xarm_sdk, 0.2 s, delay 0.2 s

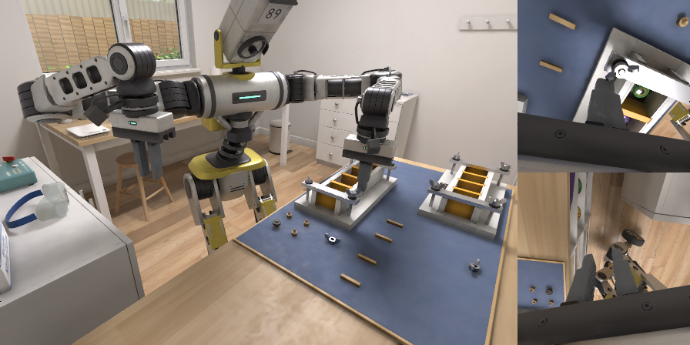R 330 -350 201, 0 0 -100, -78 -62 0, 22. L 476 123 113, 0 0 -100, -87 -49 0, 0. Base. Camera 904 -432 452, -78 46 -42, 50 86 1
right.set_servo_cartesian([329.9, -349.7, 201.2, -179.9, 0.0, -51.4])
right.set_gripper_position(168)
left.set_servo_cartesian([476.2, 122.7, 113.2, 179.8, -0.2, -60.7])
left.set_gripper_position(0)
base.move(0.0, 0.0, 0.0)

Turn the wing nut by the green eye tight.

right.set_servo_cartesian([330.0, -349.9, 201.0, -179.9, 0.1, -51.4])
left.set_servo_cartesian([496.2, 86.8, 113.4, 180.0, -0.1, -60.8])
left.set_gripper_position(2)
